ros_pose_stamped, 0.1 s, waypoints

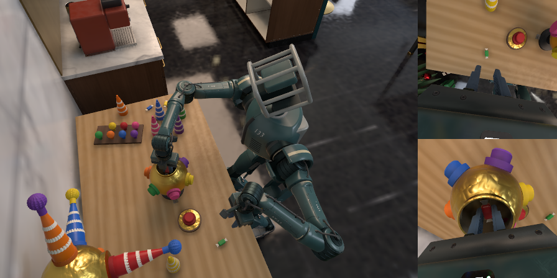R 518 3 192, 0 1 -100, -87 50 0, 19. L 334 338 268, 24 -1 -97, -1 -100 1, 29. Base. Camera 530 688 1334, -17 -56 -81, -95 30 -1
right_pose: {position: {x: 0.5178, y: 0.0034, z: 0.1923}, orientation: {x: -0.501, y: 0.866, z: 0.002, w: 0.003}}
right_gripper: {position: 0.0192}
left_pose: {position: {x: 0.3340, y: 0.3381, z: 0.2676}, orientation: {x: 0.992, y: -0.004, z: 0.123, w: 0.005}}
left_gripper: {position: 0.0291}
base: {forward: 0.0000, left: 0.0000, turn_left: 0.000}

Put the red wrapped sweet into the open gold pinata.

right_pose: {position: {x: 0.5178, y: 0.0034, z: 0.1643}, orientation: {x: -0.507, y: 0.862, z: 0.001, w: 0.002}}
right_gripper: {position: 0.0156}
left_pose: {position: {x: 0.3343, y: 0.3383, z: 0.2672}, orientation: {x: 0.992, y: -0.004, z: 0.123, w: 0.005}}
base: {forward: -0.0005, left: -0.0001, turn_left: 0.000}
